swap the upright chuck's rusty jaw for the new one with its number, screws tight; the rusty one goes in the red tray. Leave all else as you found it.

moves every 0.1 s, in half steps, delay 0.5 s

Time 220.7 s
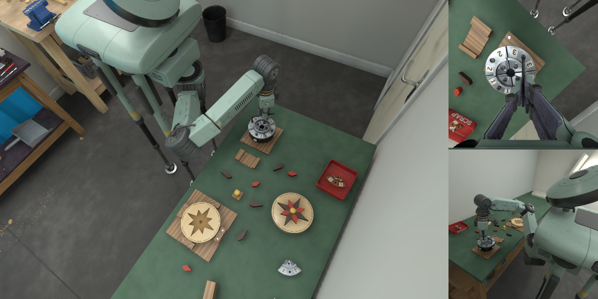C561 R519719406500600500490500600004e448684357

R487500460500600500500e440456518
R478500457500610500500e430452524
R468500463500610500500e432462524
R460500469500612500500e440484516
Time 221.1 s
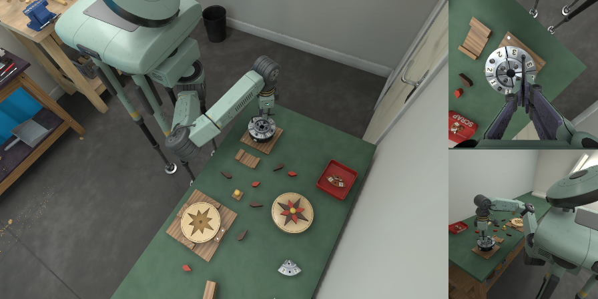C561 R519719405500600500501500600004e446682357

R456500479500612502500e445490515
R453500488500610502500e449494514
R451500498500612502500e449498514
R451502506501612502500e453500515
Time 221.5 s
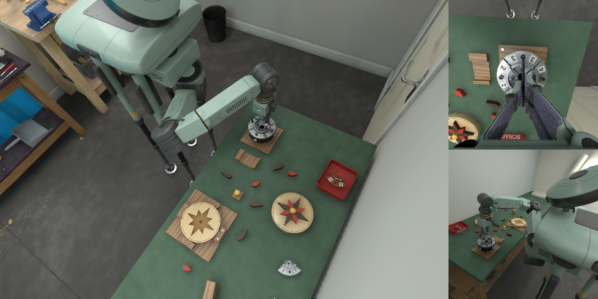C561 R516719397501600501567499574004e433674361

R454500517501612502500e457500514
R461500525501610502500e468500511
R465502534502612500500e478506505
R471502540502612500500e486502505
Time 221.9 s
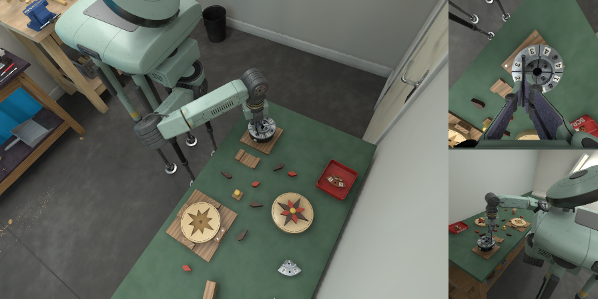C561 R507719392501600500600499503004e421673364

R480500547502612500500e500498502
R490500547504612501500e516502494
R500500549504612501500e527496490
R511502548502612499500e535490492
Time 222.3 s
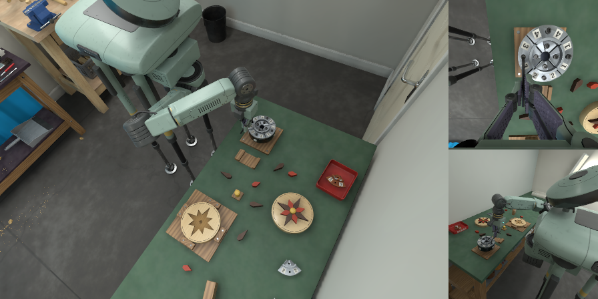C561 R498719396501600499571499430004e413674367

R519500546502612499500e546490491
R529500542502614499500e561504478
R535500533504614499500e570510476
R541500527502612499500e569508480
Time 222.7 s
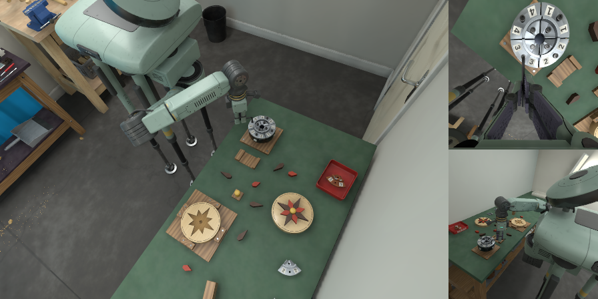C561 R494719405500600499498499400004e415673366

R547500518500614498500e565504485
R548500508500612498500e556504491
R548500500501610496500e542500496
R541500494501594496500e519484507
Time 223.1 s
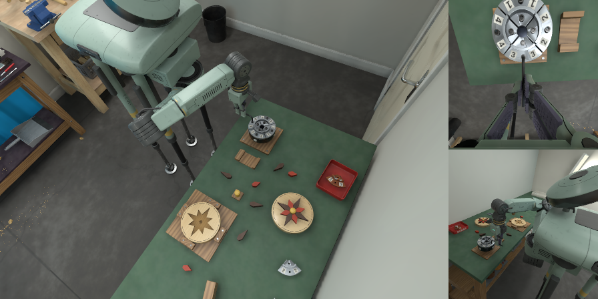C561 R498719414500600499427499432004e427672364

R529500491501570496500e500470516
R514496493501538496500e492478515
R504492499500510498500e497494503
R488492505500472500500e506518491
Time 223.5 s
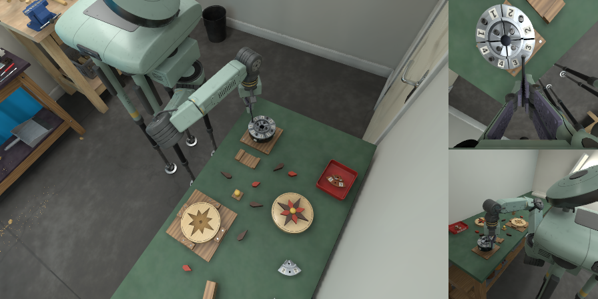C561 R508719418499600500400499505004e439671362

R475494508500440500500e509538482
R461498507498412500500e504554474
R454500503498394500500e500562473
R452502494498386501500e489556479
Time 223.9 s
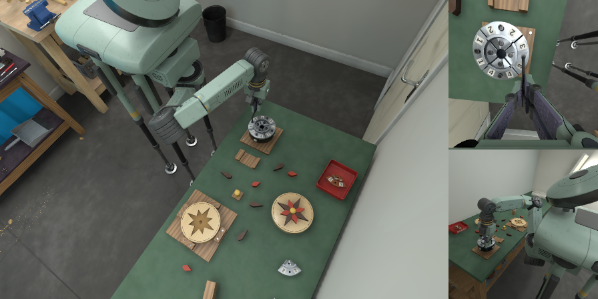C561 R513719416501600500411501546004e439667364

R453500482500384502500e463532493
R457500473500384502500e441510504
R463500466498384501500e439510505
R471500460498386500500e442508510
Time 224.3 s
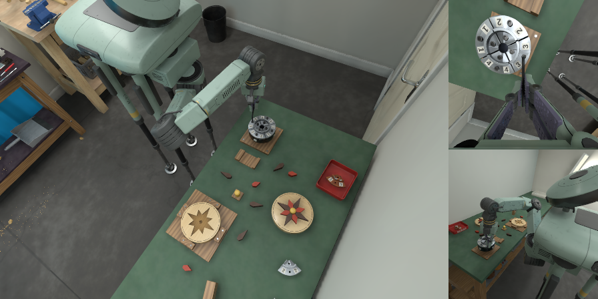C561 R507717418502600500400502501004e439678359

R482500458498390500500e450508510
R491500454498390500500e467510508
R500500452498388501500e471500509
R510498453498388501500e471478516
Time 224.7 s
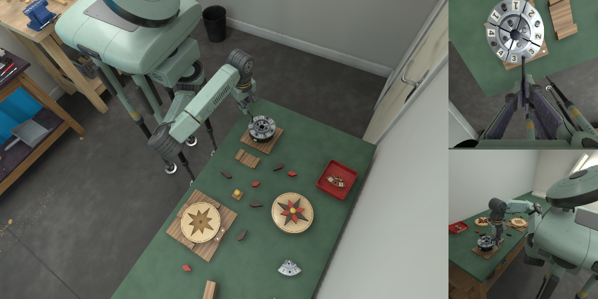C561 R498718413501600500432501426004e429683358

R520500453498382500500e482474516
R527500459499384498500e507492504
R535500466499384498500e522500495
R543500476498384500500e533490494
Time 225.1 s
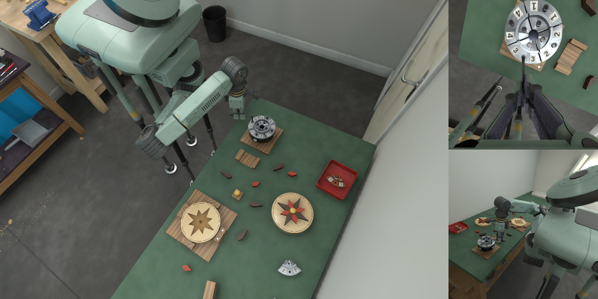C561 R494718405501600500505500400004e420685360

R548500483498382500500e548494491
R549500494498386500500e552500488
R549500504499384498500e553496493
R540498512499400498500e549494496
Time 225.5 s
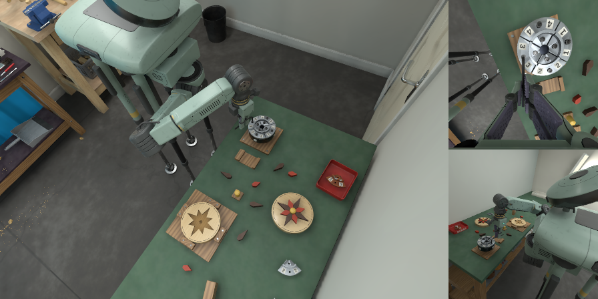C561 R499718395501600500577500436004e420683361

R530498514499422498500e543508492
R516502508500454500500
R507504504500482500500
R500504500
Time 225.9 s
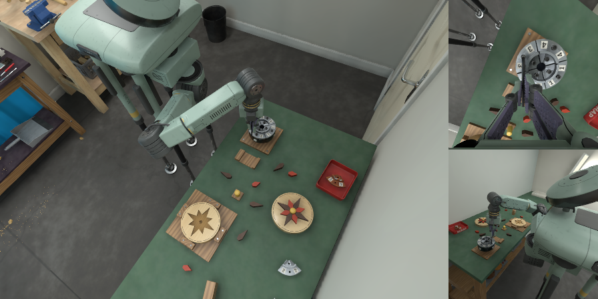C561 R509718392500600500599500514004e430681359

R498504500
R500504500
R500504500
R500504500
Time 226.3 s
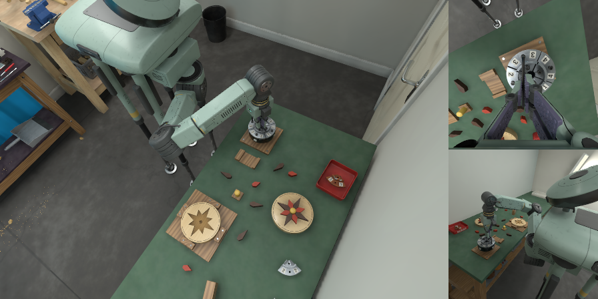C561 R514718395500600500581499558004e436683357

hold
hold
R491500496500526500500
R480500491500554500500
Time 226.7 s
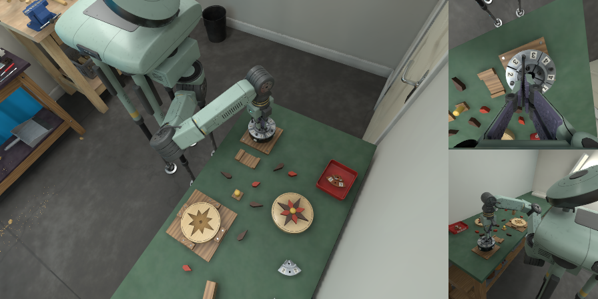C561 R514719395501600500581500558004e436684357

R466500487500582500500
R457500491501600502500e430454532
R453500499501608502500e428446542
R450502510502612500500e440470532
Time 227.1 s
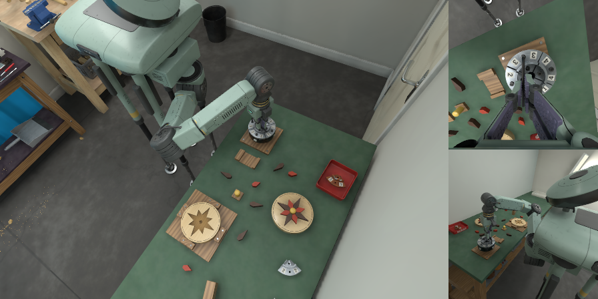C561 R514719395501600500582499557004e435683357

R454500519500612500500e457500514
R460500529501612502500e471506507
R467500535503610503500e484506504
R473502541504612501500e488498507
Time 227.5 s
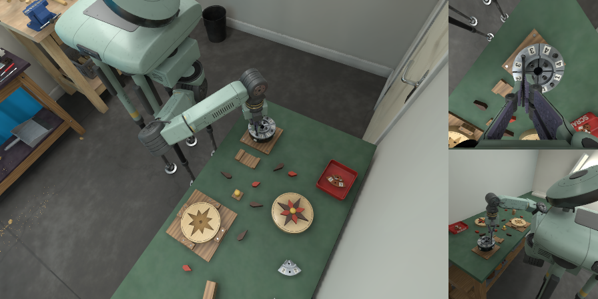C561 R507719392501600500600499498004e421675364

R482500547502614500500e499490506
R492500548502610500500e518498494
R502500548504610501500e532500487
R513500549504614501500e540492487
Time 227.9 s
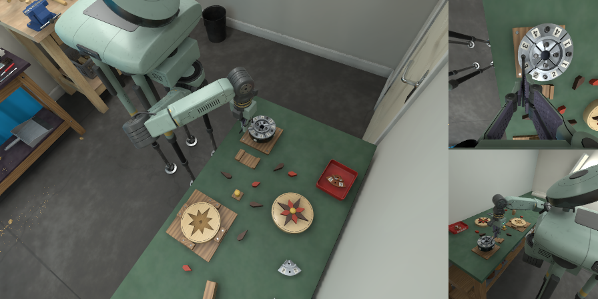C561 R497719396501600499568499427004e413674366

R522500545504612501500e553496484
R529502540502612499500e560502482
R537500532502614499500e567508480
R539500524502608499500e569512480
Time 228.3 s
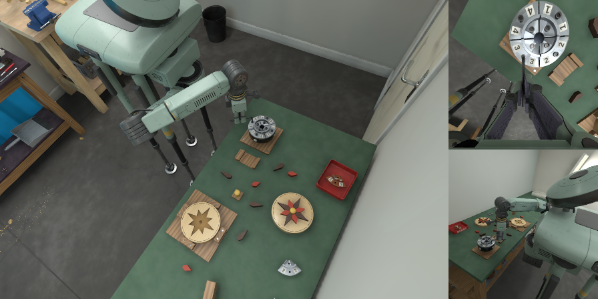C561 R494719406500600499493499400004e415673366

R537500516502592499500e558514484
R529500507502570499500e539506493
R518496502502540499500e517502498
R506494501500512498500e504502499
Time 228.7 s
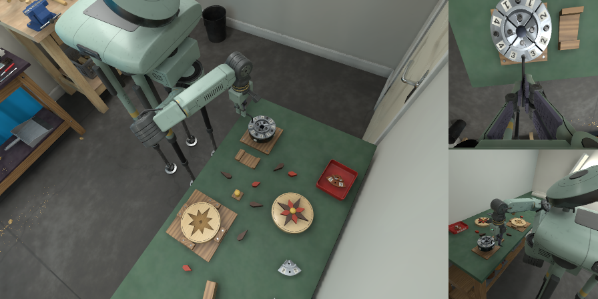C561 R499719415500600499423499436004e428671364

R488492499500474498500
R476492496500444498500e493534486
R466496487500418500500e493552480
R460500480498400500500e474540489
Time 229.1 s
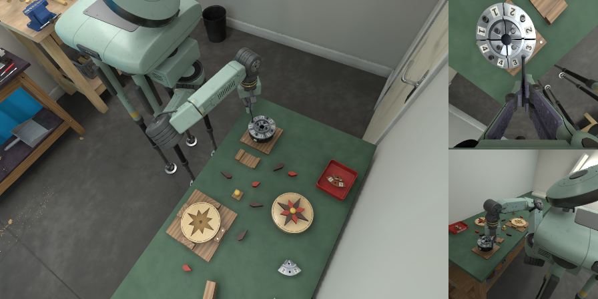C561 R506719418499600500401499490004e437672362

R462502472498392500500e453524499
R468500465498392500500e439502512
R477500459500392502500e444502511
R484500455500390502500e447494516
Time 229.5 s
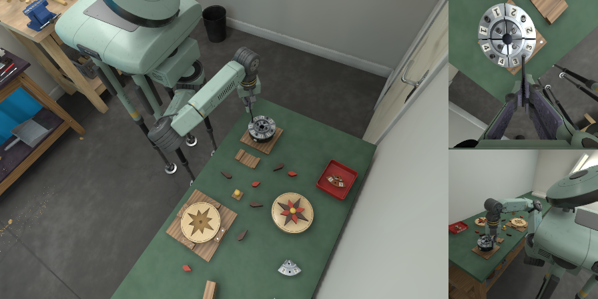C561 R503718417501600501406501467004e435679359

R493500455498390500500e455494516
R501500453499390498500e468496513
R513500456498392500500e486498505
R521500458498392500500e504500499
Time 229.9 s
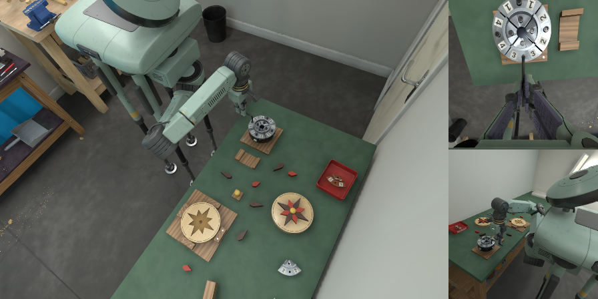C561 R496718411501600501455501411004e424683359

R528500462498388500500e514500495
R534500469500390498500e519490499
R539500477499392498500e533498494
R541498485499396498500e542502490
